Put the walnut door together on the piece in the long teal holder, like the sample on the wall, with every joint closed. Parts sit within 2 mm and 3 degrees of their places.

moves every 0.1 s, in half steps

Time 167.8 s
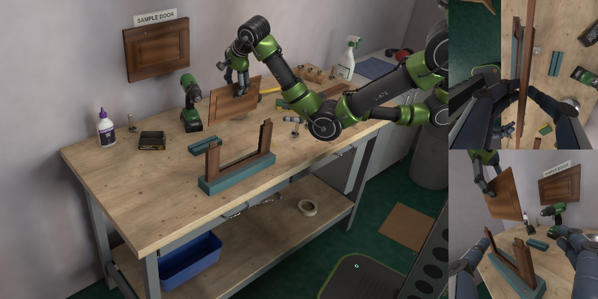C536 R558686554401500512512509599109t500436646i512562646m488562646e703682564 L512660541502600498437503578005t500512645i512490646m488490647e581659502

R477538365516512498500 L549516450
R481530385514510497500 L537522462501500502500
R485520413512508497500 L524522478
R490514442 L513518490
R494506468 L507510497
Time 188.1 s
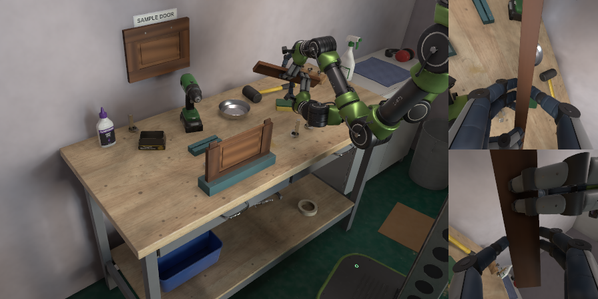C536 R576681615490459590542416466043t500470644i512530646m488531646e675678563 L561673613459586532488460591011t500514644i512486646m488486646e620674511

Lt500469482i500525487
Lt500470482
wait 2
R501498497t500517495i500485496m500485496
Rt500499500i500499500m500499500
R502500495t500499500i500501500m500501500
R502500495t500498500i500503500m500503500
R503502492t500498500i500504500m500504500
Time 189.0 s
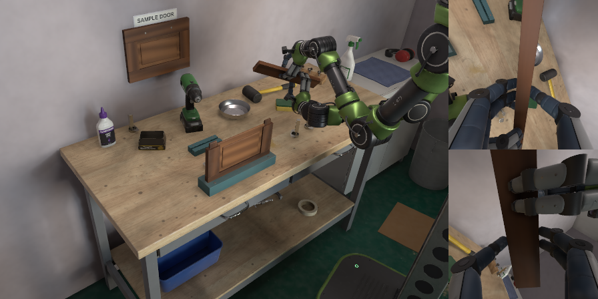C536 R576681615490459590542416466048t500467644i512532647m488532646e675678562 L561673613459586532488461591011t500514644i512486646m488485646e620674511

R503502490t500493500i500508500m500508500
R503506481t500482501i500515500m500515500
R505512470t500477501i500522500m500522500
R509520451t500476501i500523500m500523500
R509528436t500485500 L498498494500498500500
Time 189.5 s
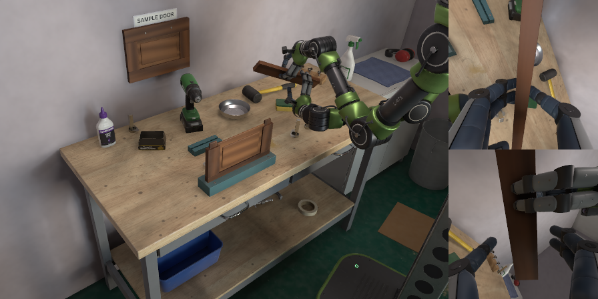C536 R576683610490459590542416466094t500444646i512555647m488555647e675678561 L561673613459586532488460591011t500514644i512486646m488485646e620674511

R506526438499494496500 L483496479502494493500
R499526442494486491500 L462494457501488487500t500471484i500526487m500527487
R484536444484466482500 L435492429502480478500
R468548435475444474500 L417492408501476474500
R460556419463422472500 L406494393497474471500
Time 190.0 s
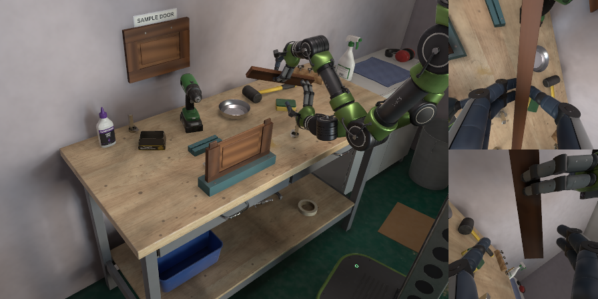C536 R575690599476465591540412476109t500436646i512562647m488562647e680679560 L554673605464589530478461589011t500514644i512486646m488485646e616674508

R457552403454408475500 L406496387493474472500
R462538386444404488500 L409500383490476474500
R466524376435408500500 L413502382486480475500
R470508374432418512500 L418504384483482479500
R473498377428428520500 L424504388482484481500
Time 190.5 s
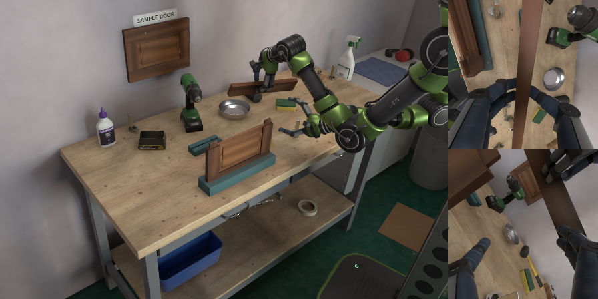C536 R564701574419503559525411539109t500436646i512563647m488563647e699682563 L533673578480596518455475585011t500514644i512486646m488485646e605672505

R476490385429440526500 L428504393484486482500
R478484395428450530500 L432504393486486482500
R480478405427462533500 L435504395486486482500
R481474413429472532500 L437502396487486484500
R483472419431482532500 L440500397488486485500
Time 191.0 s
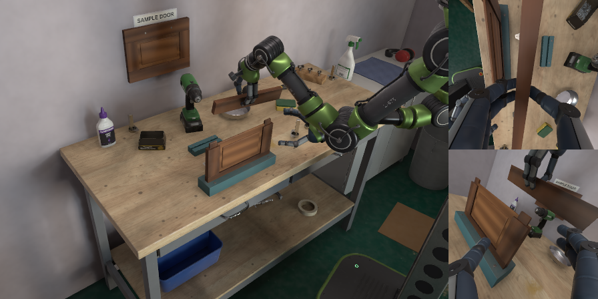C536 R558698550403506524518450585109t500436646i512563647m488563647e701682564 L518675555491599506444490582011t500514644i512486646m488485646e595668501

R484470420433488526500 L446506405490488487500
R485470424433494522500 L454514415493490488500
R487476434444498516500 L469524437494494490500
R489482451456502509500 L483528462
R495488470474502504500 L495522483
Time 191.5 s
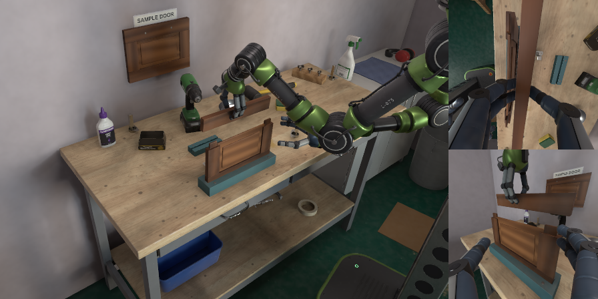C536 R554693535402500519519494598109t500436646i512563647m488563647e696682562 L508679539500600500438500578011t500514644i512486646m488485646e588666496

hold
R503496497 Li500527486m500527486
R504498499498500501500
hold
R502498499
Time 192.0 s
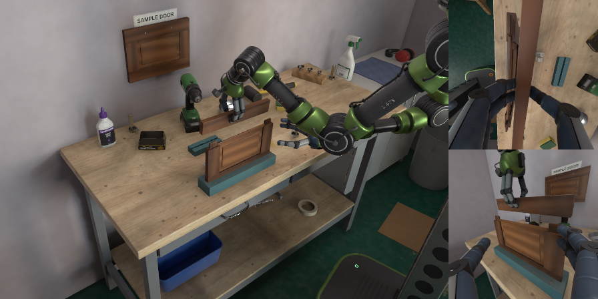C536 R554693533402501519519500598109t500436646i512563647m488563647e695682562 L508680538500600500438500578011t500514644i512486646m488485646e589666495

hold
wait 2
Lt500472485
hold
R505496502 L505496502
R507496502 L506494504
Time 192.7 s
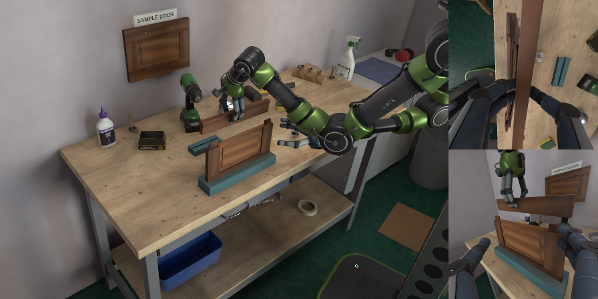C536 R554692533402501519519500598109t500436646i512563647m488563647e695682562 L508680538500600500438500578011t500514644i512486646m488486646e589666495

hold
hold
hold
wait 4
L505500491507498502500
L510502481514498503500
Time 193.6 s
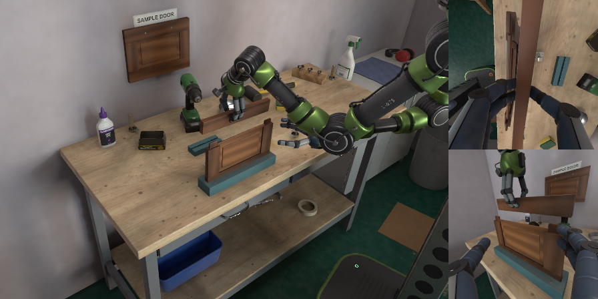C536 R554692533402501519519500598109t500436646i512563647m488563647e696682562 L508680538500600501438499578011t500514644i512486646m488486646e589667495

L518504469
L525504466
L525504471503500501500
L522506479t500472486i500527485m500528485
L515506488
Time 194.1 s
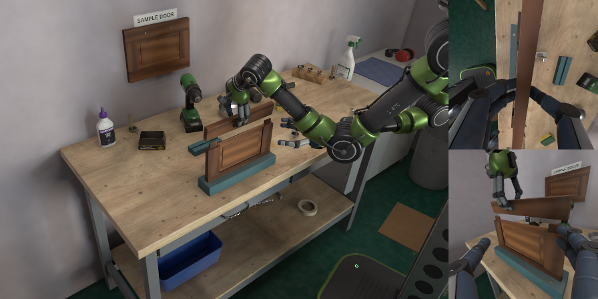C536 R554692533402501519519500598109t500436646i512563647m488563647e696682562 L511681533498600506437494578011t500514644i512486646m488486646e594671490

L509506494
L504504499
L504504499
L504502499
hold
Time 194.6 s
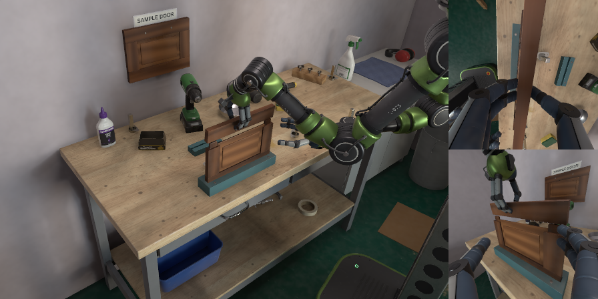C536 R554692533402501519519500598109t500436646i512563647m488563647e696682562 L512683531498600506437494578011t500515645i512486646m488486646e596671490

hold
L503498501
L503500501
L503502501
L504504500
L504506500
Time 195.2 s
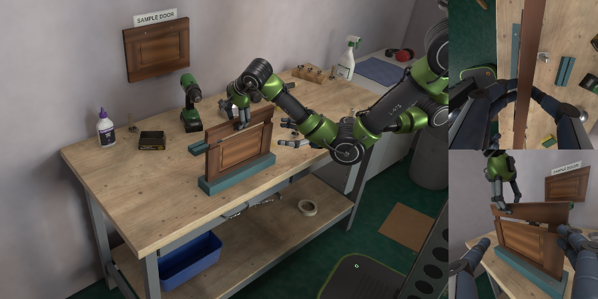C536 R554692533402501519519500598109t500436646i512563647m488563647e696682562 L512684531498600506437494578011t500515645i512486646m488486646e596672490

L504506500
L504506500
hold
hold
L503498501
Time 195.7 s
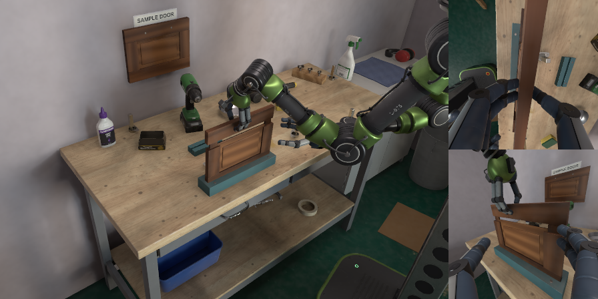C536 R554692533402501519519500598109t500436646i512563647m488563647e696682562 L512685531498600506437494578011t500515645i512487645m488487645e596672490

Lt500470484i500525487m500526487
hold
hold
hold
hold
L504498499
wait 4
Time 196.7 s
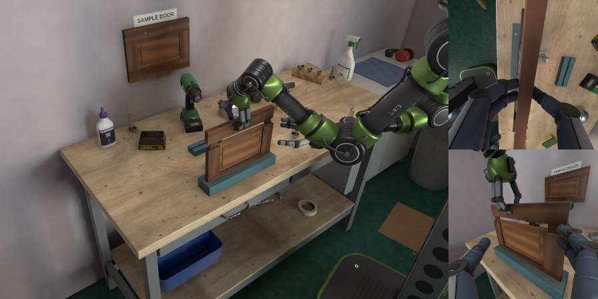C536 R554692533402501519519500598109t500436646i512563647m488563647e696682562 L512685531498600506437494578011t500515645i512487645m488487645e596672490

L504500500
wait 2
L506500498
L507498497
L507494497
L506488498
L501480502
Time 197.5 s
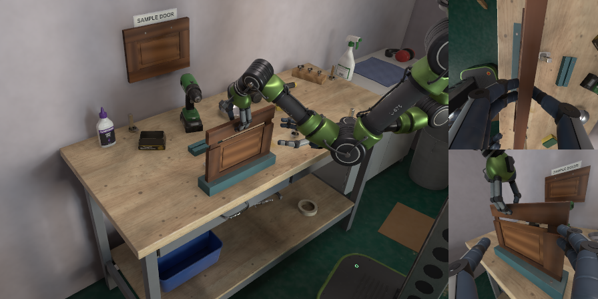C536 R554692533402501519519500598109t500436646i512563647m488563647e696682562 L513684531499600506437494578011t500515645i512487645m488487646e597672489

L495474509498500501500
L487478520
L478484532
L475490536
L480494531
